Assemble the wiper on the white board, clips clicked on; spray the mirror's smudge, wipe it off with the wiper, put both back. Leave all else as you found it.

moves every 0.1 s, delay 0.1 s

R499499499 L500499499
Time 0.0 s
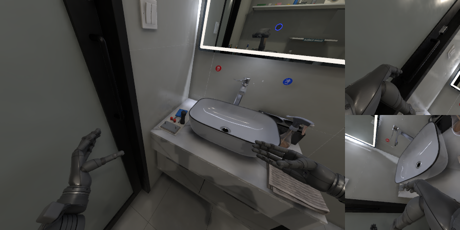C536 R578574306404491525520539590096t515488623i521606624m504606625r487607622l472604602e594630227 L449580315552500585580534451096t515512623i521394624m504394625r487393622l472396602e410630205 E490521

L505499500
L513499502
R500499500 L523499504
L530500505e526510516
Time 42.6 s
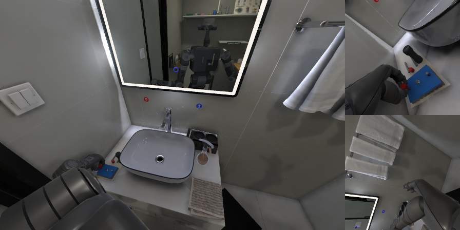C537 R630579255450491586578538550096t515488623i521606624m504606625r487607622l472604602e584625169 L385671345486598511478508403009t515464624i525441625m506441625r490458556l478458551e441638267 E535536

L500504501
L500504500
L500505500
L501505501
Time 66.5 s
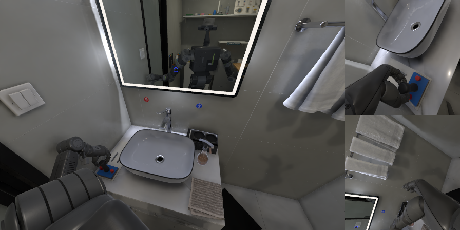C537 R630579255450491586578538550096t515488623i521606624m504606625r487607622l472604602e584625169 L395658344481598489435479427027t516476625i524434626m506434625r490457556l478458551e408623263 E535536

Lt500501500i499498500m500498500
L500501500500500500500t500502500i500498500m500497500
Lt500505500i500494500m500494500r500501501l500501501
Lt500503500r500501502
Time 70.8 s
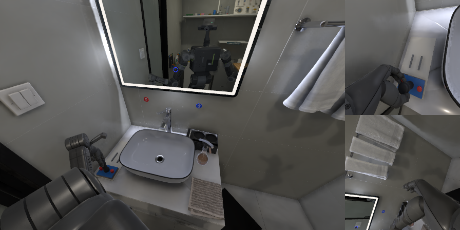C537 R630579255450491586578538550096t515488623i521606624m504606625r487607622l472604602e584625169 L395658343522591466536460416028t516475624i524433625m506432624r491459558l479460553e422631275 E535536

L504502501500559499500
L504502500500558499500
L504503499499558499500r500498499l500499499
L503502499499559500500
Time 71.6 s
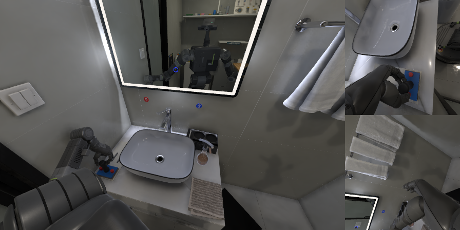C537 R630579255450491586578538550096t515488623i521606624m504606625r487607622l472604602e584625169 L395658343463591481413459473028t515475624i524433625m506432624r490457556l478458551e397613275 E535536

L500502498499533500500t500488497i499505499m500504499
L500502500500516500500t500501500i500501500m500501500
L500501501500505500500i500499500m500499500
Lt500501500i500498500m500498500
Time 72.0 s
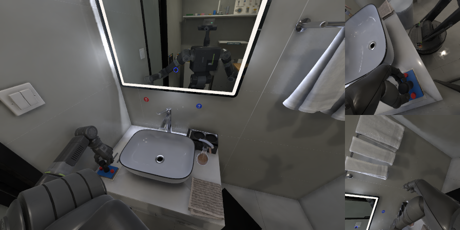C537 R630579255450491586578538550096t515488623i521606624m504606625r487607622l472604602e584625169 L395659343459591496409459507030t516477624i524432625m506432624r490457556l478458551e394609276 E535536

Lt500501500i500498500m500497500
Lt500502500i500497500m500497500
Lt500502500i500497500
Lm500499500
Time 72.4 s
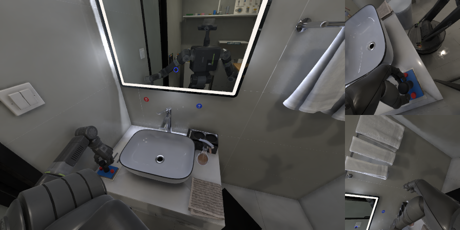C537 R630579255450491586578538550096t515488623i521606624m504606625r487607622l472604602e584625169 L395659343459591496409459508035t516479624i524429625m506428625r490457556l478458551e394608275 E535536

Lr500501502l500501501
Lt499501500m500499501r500502506l501502505
L501498500r500502504l500502504
L501497501500493500500r500502506l500501503
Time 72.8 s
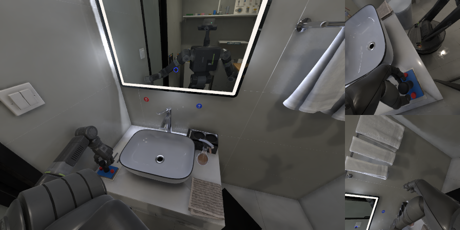C537 R630579255450491586578538550096t515488623i521606624m504606625r487607622l472604602e584625169 L395659343459591496409459508038t515480624i524427625m506427625r490459560l478460555e394608275 E535536

L500496502499479500500r500501505l501501503
L499497504499464500500l501501503
L499499504500452500500
L499500503501445500500r500500501l500500502
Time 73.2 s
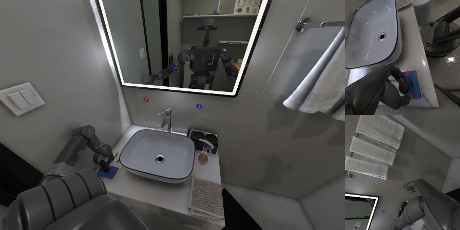C537 R630579255450491586578538550096t515488623i521606624m504606625r487607622l472604602e584625169 L395658343465591477415459466038t515480624i524427625m506427626r490460565l479462558e397612275 E535536

L498499503501443500500i499500500r500500501
L498499502500442500500
L498499502500442501500
L497499501500442501500
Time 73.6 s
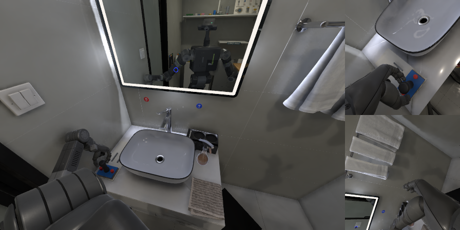C537 R630579255450491586578538550096t515488623i521606624m504606625r487607622l472604602e584625169 L395658343494591459469459414038t515480624i523427625m506427626r490460566l479461559e405620271 E535536

L497499500500442501500
L497499499500442500500
L498499499500443500500e531520501
L499500498500442500500
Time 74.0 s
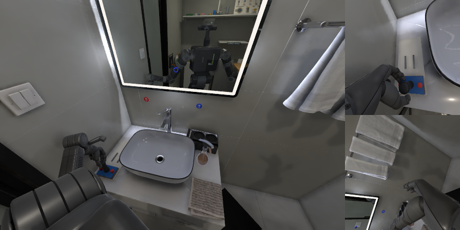C537 R630579255450491586578538550096t515488623i521606624m504606625r487607622l472604602e584625169 L394658343527591469544460420038t515480624i523427625m506427626r490460566l479461559e416628270 E535536

L499500498500442501500
L499499497499443501500
L500499497499442500500
L502499497500447500500t500495500i500505500m500505500
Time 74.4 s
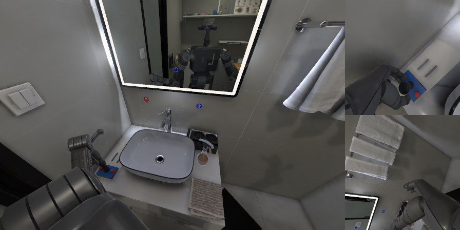C537 R630579255450491586578538550096t515488623i521606624m504606625r487607622l472604602e584625169 L394658343541591499589460480038t515480624i523427625m506427626r490460566l479461559e430634275 E535536

L502499498500454500500
L502500499499469500500t500495500i500505500m500506500
L501500500499486500500t500499500i500501500m500501500
L501501500t502490498i500504499m500504498r500500499l500499499
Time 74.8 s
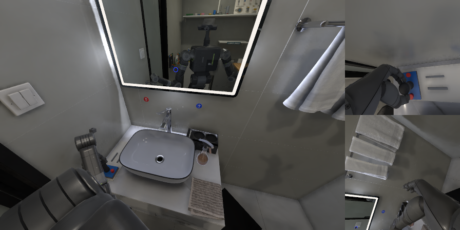C537 R630579255450491586578538550096t515488623i521606624m504606625r487607622l472604602e583625169 L394658343537591518588460523032t514478625i524431626m506431626r490460566l479461559e438636280 E535536

L501504501t503481495i499508498m500508497r500500497l501499498
L500504501500508500500t503476493i499510497m500510496l501500497
L500503502500523500500r500500497l501500497
L500503504499538500500t502476493i498511497m500509497r500500497
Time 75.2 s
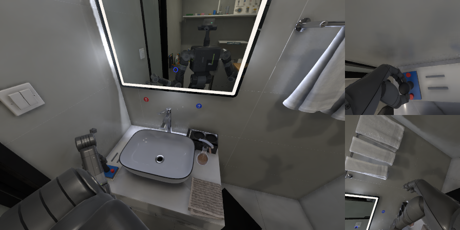C537 R630579255450491586578538550096t515488623i521606624m504606625r487607622l472604602e583625169 L394658343539591513591460511028t515476624i524433625m506433625r490460563l479461556e436636278 E535536

L500503505499550500500r500500497l500500498e468493480
L501503505499556499500r500500497l500500498e464490480
L502503504499559499500
L503503504499559499500r500499497l500499498
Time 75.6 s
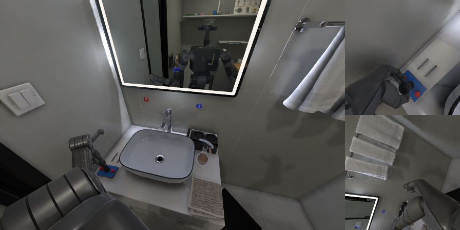C537 R630579255450491586578538550096t515488623i521606624m504606625r487607622l472604602e584625170 L394658344536591482574460446028t515476624i524433625m506433625r490460559l479461554e423632272 E535536

L503503503500559500500
L504503502500559500500
L504503501499560499500r499499499l500499499
L504503500499559499500
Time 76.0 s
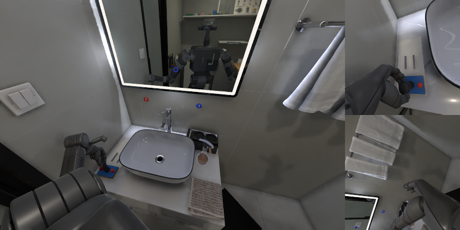C537 R630579255450491586578538550096t515488623i521606624m504606625r487607622l472604602e584625169 L395658344510591460508460409028t515476624i524433625m506433625r490459557l479460552e409624270 E535536

L504503499499558499500
L504503498499558500500r500499499l500499499
L504503497499559500500
L503503497499559500500e483482508
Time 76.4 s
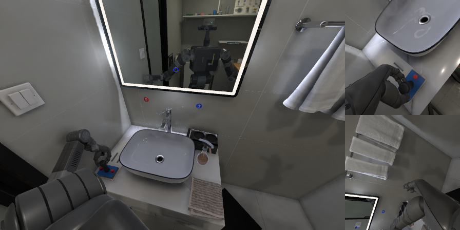C537 R630579255450491586578538550096t515488623i521606624m504606625r487607622l472604602e584625169 L395658344477591466438459433028t515476624i524433625m506433625r490458556l478458551e400615272 E535536

L502503496499559500500
L501503496499554500500
L500503497499546500500
L499502498499533500500t500488497i499505499m500505499
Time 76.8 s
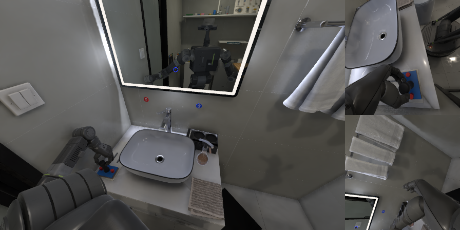C537 R630579255450491586578538550096t515488623i521606624m504606625r487607622l472604602e584625169 L395658343460591491409459495028t515476624i524433625m506433625r490458556l478458551e394608275 E535536

L499502499499516500500t500499500i500500501m500500501
L499502499499505500500t500501500i500499500m500499500
Lt500501500i500499500m500498500
Lt500502500i500498499m500498499
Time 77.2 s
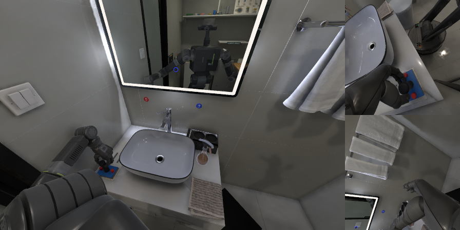C537 R630579255450491586578538550096t515488623i521606624m504606625r487607622l472604602e584625169 L395659343459591496409459508032t515478624i524431625m506431625r490458556l478458551e393607275 E535536

Lt500503500i500498500m500497500
L501499501i500498500m500498500
hold
Li500499500m500499500r500500503l500502504
Li500499500m500499500r500501504l500501503
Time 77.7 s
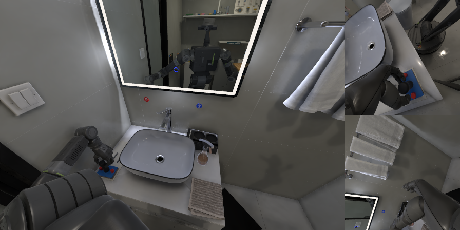C537 R630579255450491586578538550096t515488623i521606624m504606625r487607622l472604602e584625169 L395659343459591496409459508037t515480624i524428625m506428625r490458556l478458551e393607275 E535536

L501498501m500499500r500500505l501502506
L501497501500493500500t500499500i500499500r500500504l501500503
L500496502500480500500m500499500r500500503l500500503
L500497503500465500500r500500502l500500502
